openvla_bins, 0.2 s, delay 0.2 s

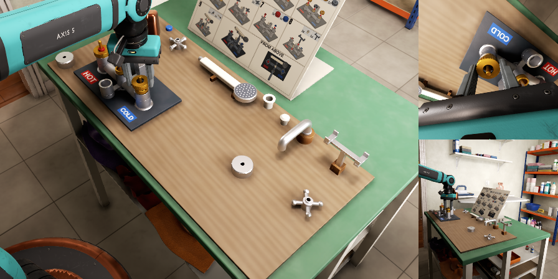R -167 -142 1001, 0 63 78, -100 -6 5, 41. Camera 790, 1 -63 -78

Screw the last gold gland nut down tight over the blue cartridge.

128 130 131 128 128 128 71
